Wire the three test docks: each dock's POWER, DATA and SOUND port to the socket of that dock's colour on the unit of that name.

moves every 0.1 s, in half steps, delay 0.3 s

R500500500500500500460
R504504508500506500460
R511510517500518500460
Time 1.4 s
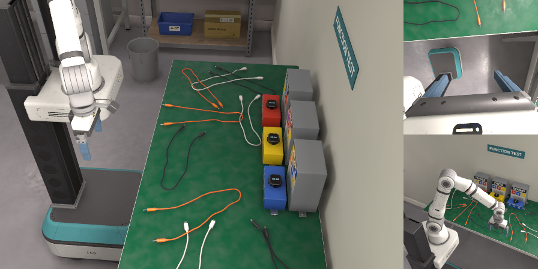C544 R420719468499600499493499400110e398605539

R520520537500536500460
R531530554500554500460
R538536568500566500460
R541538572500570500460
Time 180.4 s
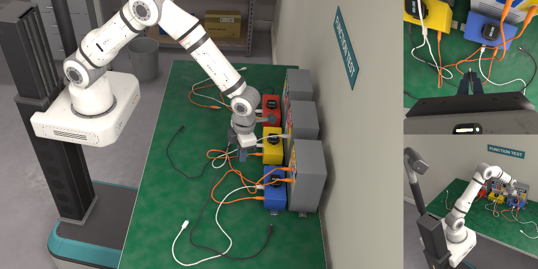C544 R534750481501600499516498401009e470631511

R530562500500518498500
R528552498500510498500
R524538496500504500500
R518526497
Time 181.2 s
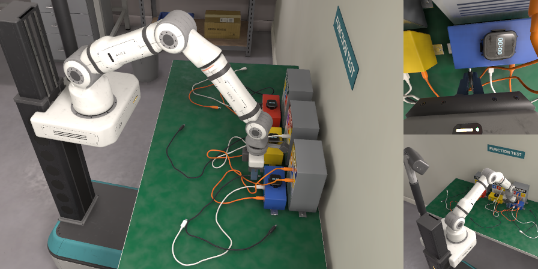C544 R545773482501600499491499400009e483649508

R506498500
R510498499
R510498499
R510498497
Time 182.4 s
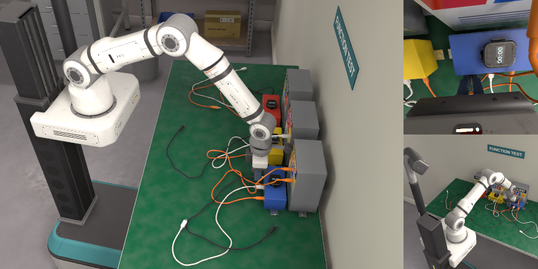C544 R548773482502600499491500400009e485651508

R524498498
R530498496498500494500
R536498496497500490500
hold
hold
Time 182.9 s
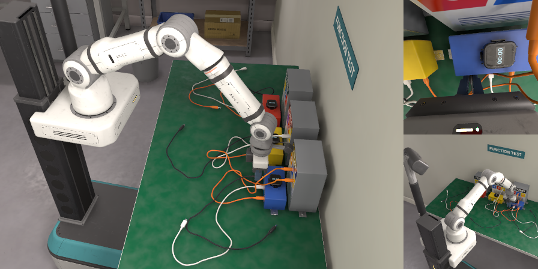C544 R548773482501600500491500400009e485653508

hold
hold
R516498499500500494500
R506498500500500496500
R500498500
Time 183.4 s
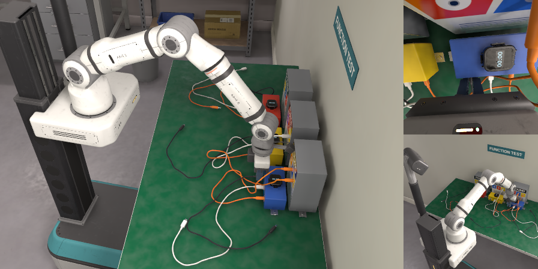C544 R549773481501600499491499400009e486653508

R498498500500500498500
R496498500
hold
hold
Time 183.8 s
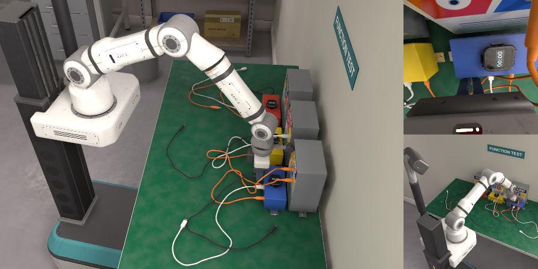C544 R549773481502600499491499400009e485652508

R496498500500500500516
hold
hold
hold
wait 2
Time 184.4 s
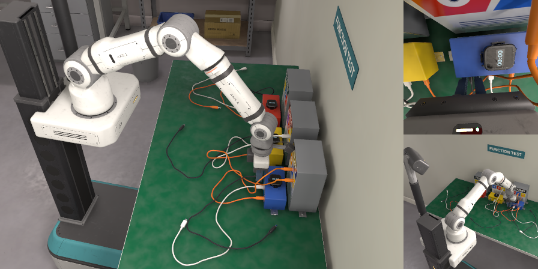C544 R549773482502600499491499400024e485651508

hold
hold
R500482500
R498460500
R496428502
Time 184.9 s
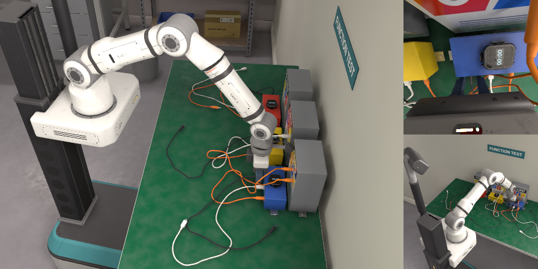C544 R549773481502600499491499400025e485651508

R494404502
R494390502
R494392498
R496406474500492502500
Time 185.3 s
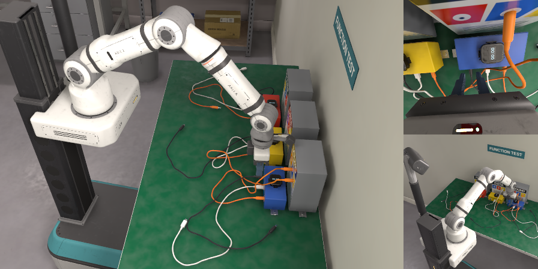C544 R548759482503600499491499400025e480643511

R498428444500484502500
R501464414500476502500
R501496396500470502500
R505516387500466500500
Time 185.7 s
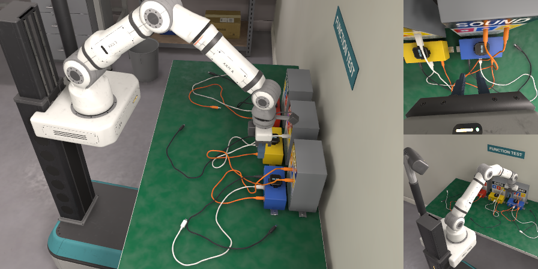C544 R548738476502600499497499400025e473635510

R507526389500466500500
R512542399498464500500
R518558411498464500500
R526572430498466500500
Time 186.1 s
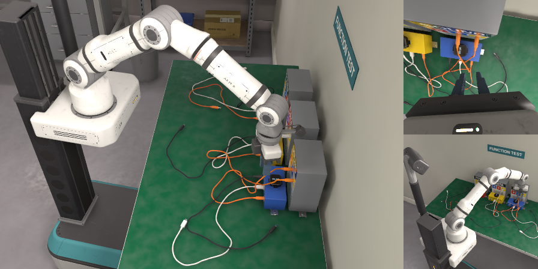C544 R549741450501600500524500403025e475645498

R527576448498468500500
R522562467498476500500
R515540481500486500500
R508518494500494500500
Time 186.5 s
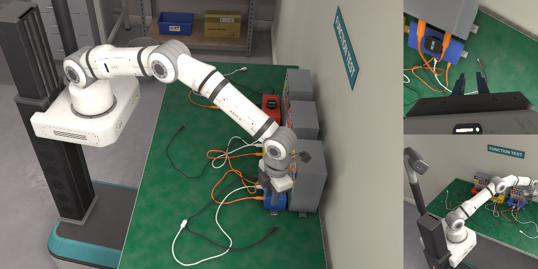C544 R553754437500600499545499411025e481666488

hold
hold
hold
R498508496500494500500
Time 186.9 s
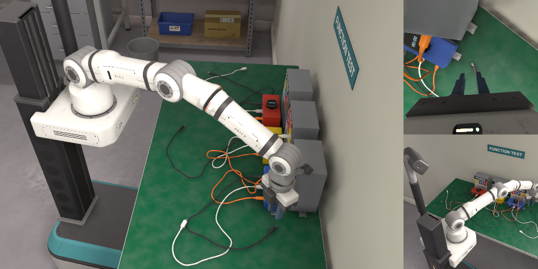C544 R555760434500600499551500414025e483675486

R497520492500488500500
R497534488500480500500
R497544486500472500500
R497548486498472498500
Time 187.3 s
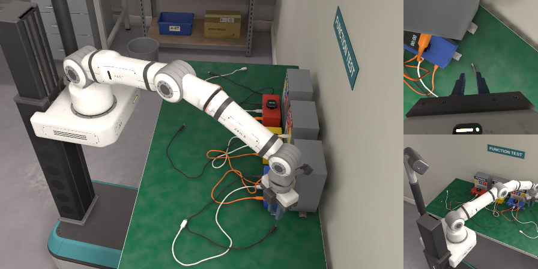C544 R555762434500600499555499416025e483676486

R495548488498478498500
R498538494500488500500
R500530498
R500520500
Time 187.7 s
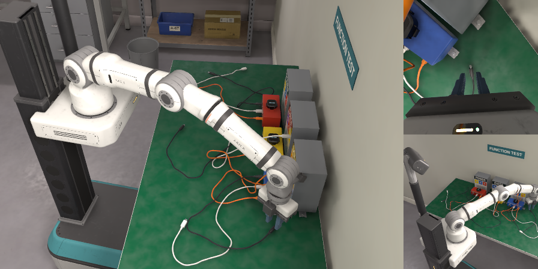C544 R555772431500600499570499428025e483683484

R500512500
hold
R500502500
R498500500500500500475
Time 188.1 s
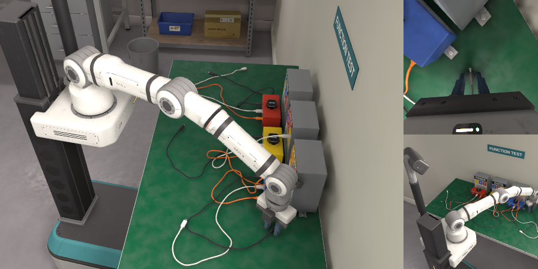C544 R555777431500600499571499429025e484688483

hold
hold
hold
hold
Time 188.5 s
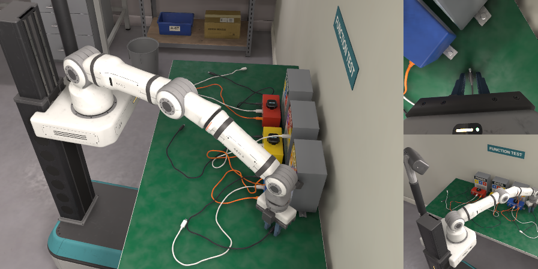C544 R555777431500600499571499429025e484688483

hold
hold
hold
R498484500500502500500
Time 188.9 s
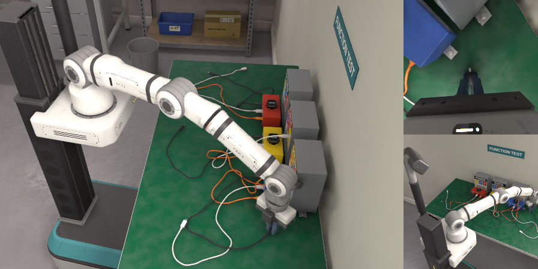C544 R554777431500600499571499429009e484688483

R496462500500504500500
R490430503500506500500
R482408507500510500500
R471400520500514500500
R458408537502516500500
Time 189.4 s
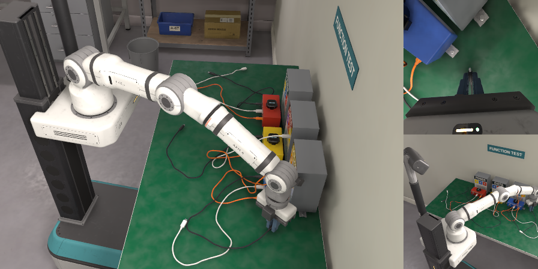C544 R553769431500600499569499427009e483680484

R445428556502518500500
R436446570500520500500
R433460580500520502500
R433468584502520502500
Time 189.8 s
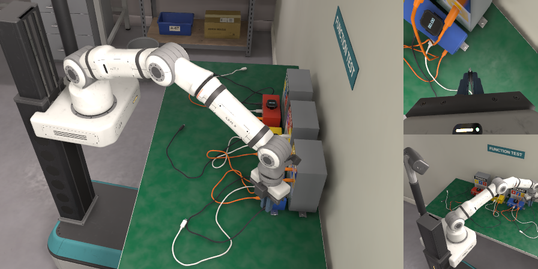C544 R545750438501600499560499420009e476655489

R444474592502518502500
R454478597500518502500
R469482604500518502500
R481486607502518500500
